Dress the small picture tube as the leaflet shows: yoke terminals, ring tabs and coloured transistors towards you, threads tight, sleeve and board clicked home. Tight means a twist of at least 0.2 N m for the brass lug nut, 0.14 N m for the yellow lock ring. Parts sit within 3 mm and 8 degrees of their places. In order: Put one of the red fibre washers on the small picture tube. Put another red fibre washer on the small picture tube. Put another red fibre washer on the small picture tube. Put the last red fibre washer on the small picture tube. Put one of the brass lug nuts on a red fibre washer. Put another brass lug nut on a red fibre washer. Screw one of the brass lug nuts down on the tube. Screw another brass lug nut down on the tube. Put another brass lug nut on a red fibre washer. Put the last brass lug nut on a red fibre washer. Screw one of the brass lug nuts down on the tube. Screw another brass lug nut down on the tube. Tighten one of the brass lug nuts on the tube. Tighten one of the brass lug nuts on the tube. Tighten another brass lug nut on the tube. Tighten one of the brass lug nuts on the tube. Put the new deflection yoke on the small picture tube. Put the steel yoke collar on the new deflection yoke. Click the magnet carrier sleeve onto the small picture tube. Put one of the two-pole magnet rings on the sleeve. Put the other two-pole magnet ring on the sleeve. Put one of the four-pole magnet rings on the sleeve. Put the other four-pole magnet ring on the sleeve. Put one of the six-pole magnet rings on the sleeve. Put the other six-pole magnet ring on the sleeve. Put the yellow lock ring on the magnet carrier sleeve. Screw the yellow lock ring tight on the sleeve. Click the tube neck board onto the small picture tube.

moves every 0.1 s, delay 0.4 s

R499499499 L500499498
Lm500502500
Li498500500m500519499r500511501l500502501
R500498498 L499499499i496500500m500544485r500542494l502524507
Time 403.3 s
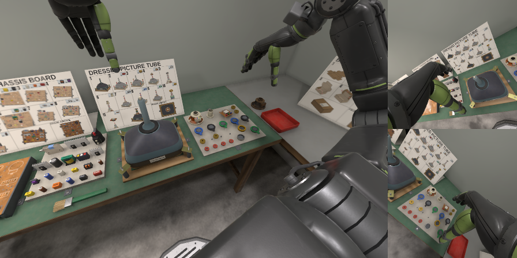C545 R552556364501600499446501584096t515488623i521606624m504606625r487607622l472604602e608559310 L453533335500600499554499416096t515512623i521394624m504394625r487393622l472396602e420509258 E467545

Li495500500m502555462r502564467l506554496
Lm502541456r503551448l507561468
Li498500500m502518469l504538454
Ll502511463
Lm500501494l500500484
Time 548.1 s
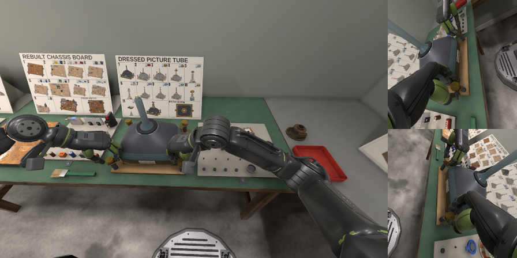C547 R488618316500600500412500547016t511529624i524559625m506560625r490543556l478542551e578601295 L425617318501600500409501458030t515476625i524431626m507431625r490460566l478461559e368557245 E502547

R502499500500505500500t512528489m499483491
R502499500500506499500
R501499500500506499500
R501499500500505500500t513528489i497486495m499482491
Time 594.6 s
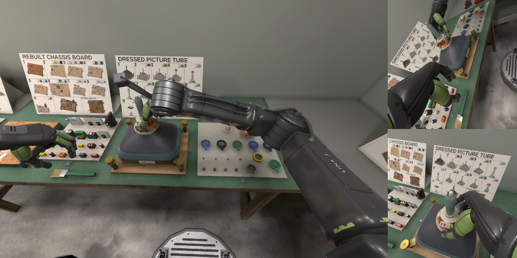C547 R459591342447585501505502600054t515499624i515591625m506544568r490540560l478539554e558570311 L406593304499600500427499432041t515481624i524425625m507425625r490460566l478460559e369557218 E502547

R535487497t500505500i500495500m500500501r500500503l501500503
R540492494500497500500t500502500i500497500
R544499492500492499500t500513500i500487500m500500499r499500500l501500500e545501490
R548507490500488499500t500505500i500495500m500500501r500500501l500501500e554505483
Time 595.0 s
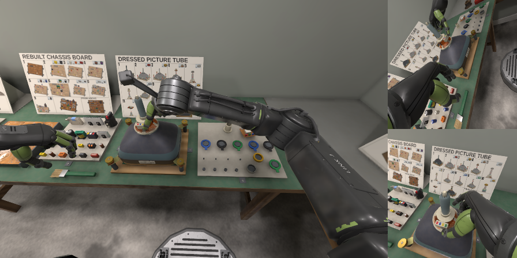C547 R464589342447585501505502600049t515503624i515590625m506543574r490540564l478539557e561570311 L406593304499600500427499432041t515481624i524425625m507425625r490460566l478460559e370557218 E502547

R550512488500485500500t500504500i500495500l499500500e558511475
R551516487500483500500t500502500i500496500m500500501r500500501l500500501e557511469
R551516487501483499500t501515499i501483498m500500497r500500498l500500498e554507465
R551516486501483499500t500502500i500496500m500500499r500500499l501500500
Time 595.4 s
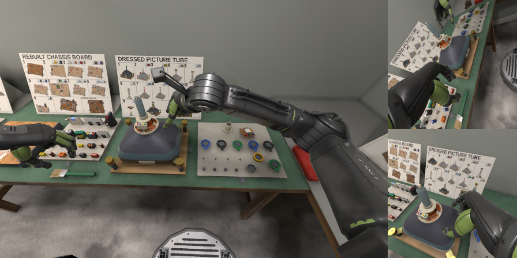C547 R481587339447585497497502600037t515510625i515582625m506543574r490540566l479539559e577570309 L406593304499600500427499432041t515481624i524425625m507425625r490460566l478460559e369557218 E502547

R551516486500483499500i499505500
R551516487500483499500i499510501r500500501
R551516487501483499500m500500501
R551516487501483499500
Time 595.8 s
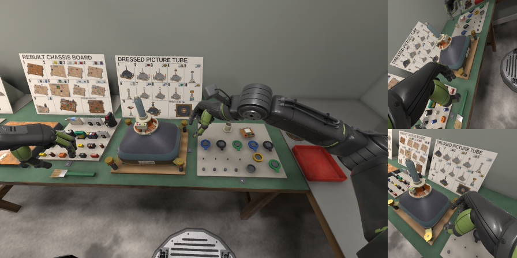C547 R503594333450585485473501596023t515519624i516571625m506543573r490540565l478539559e602575296 L406593304499600500427499432041t515481624i524425625m507425625r490460566l478460559e369557218 E502547

R549517487500482499500
R545518488500484499500
R541519489500486500500
R538524490501491500500
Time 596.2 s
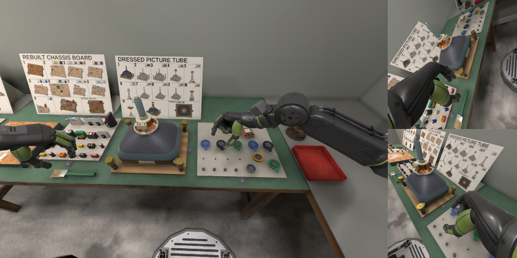C547 R525601327456586474450501587032t515514624i515579626m506543574r490540566l479539560e619575278 L406593304499600500427499432041t515481624i524425625m507425625r490460566l478460559e369557218 E502547

R535529491
R528528492
R520524495
R512519497
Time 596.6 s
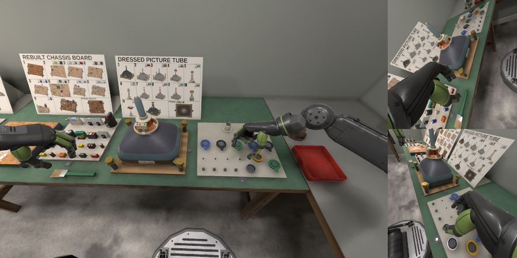C547 R544610321463586466433500574032t515514624i515579626m506543574r490540566l479539560e627574264 L406593304499600500427499432041t515481624i524425625m507425625r490460566l478460559e369557218 E502547

R507514499
R503509500
R501505500
hold
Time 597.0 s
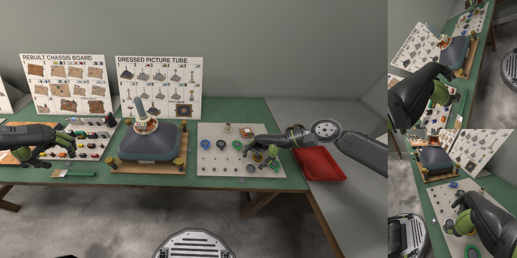C547 R555621318463587466432500573032t515514624i515579626m506543574r490540566l479539560e630574255 L406593304499600500427499432041t515481624i524425625m507425625r490460566l478460559e369557218 E502547

hold
hold
hold
hold
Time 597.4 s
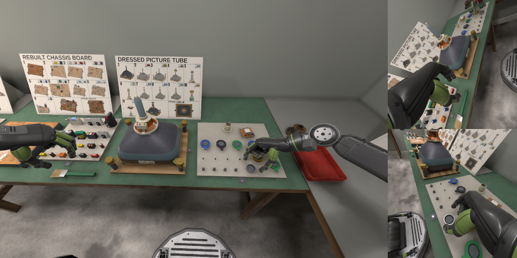C547 R556625318463587466432500573032t515514624i515579626m506543574r490540566l479539560e630575254 L406593304499600500427499432041t515481624i524425625m507425625r490460566l478460559e369557218 E502547

hold
hold
R500500501
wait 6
R500505500
R500511500500499500500
R500512500e499502502
R500510500e499500503
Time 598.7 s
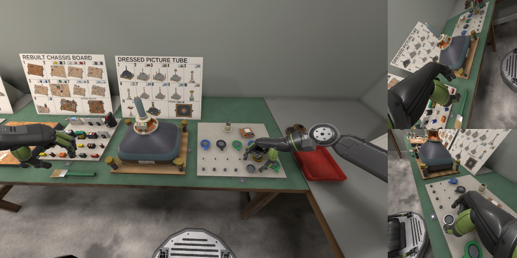C547 R556625318464587466432500573032t515514624i515579626m506543574r490540566l479539560e630575255 L406593304499600500427499432041t515481624i524425625m507425625r490460566l478460559e369557218 E502547

R501507501
R500505500
R500502500
hold
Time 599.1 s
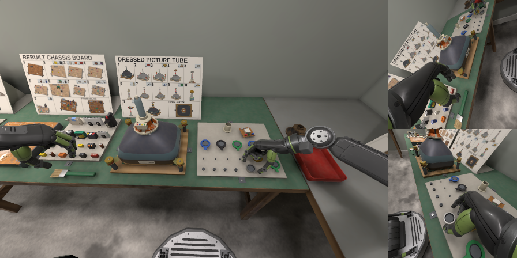C547 R556629318464587465431500573032t515514624i515579626m506543574r490540566l479539560e630576255 L406593304499600500427499432041t515481624i524425625m507425625r490460566l478460559e369557218 E502547

hold
R500501500
R500502500
R500502500
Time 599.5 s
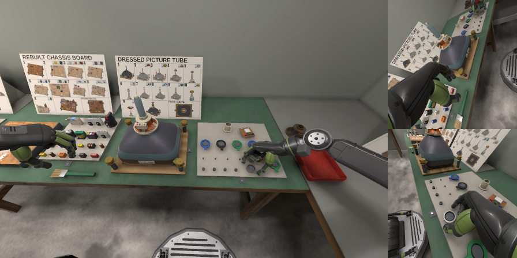C547 R556631318464587466431500573032t515514624i515579626m506543574r490540566l479539560e629576256 L406593304499600500427499432041t515481624i524425625m507425625r490460566l478460559e369557218 E502547

R500502500
R501503500
R501503500
R500499500
hold
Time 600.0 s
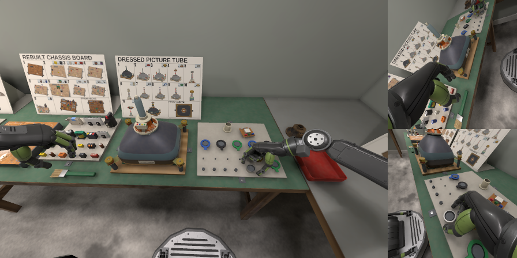C547 R556632318464587466431500573032t515514624i515579626m506543574r490540566l479539560e629576256 L406593304499600500427499432041t515481624i524425625m507425625r490460566l478460559e369557218 E502547

hold
hold
hold
hold
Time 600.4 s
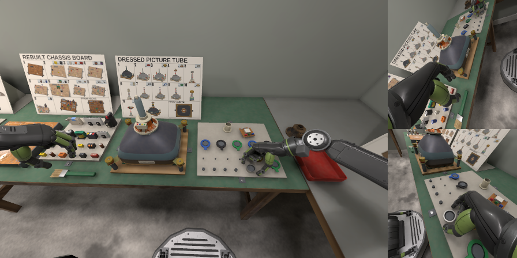C547 R556632318464587465431500573032t515514624i515579626m506543574r490540566l479539560e629577256 L406593304499600500427499432041t515481624i524425625m507425625r490460566l478460559e369557218 E502547

Rt500506500i500495500
R501500500
Rt500506500i500494500
Rt500505500i500494500
Ri500494500
Rt499504500i500494500
Rt499504500i500494500
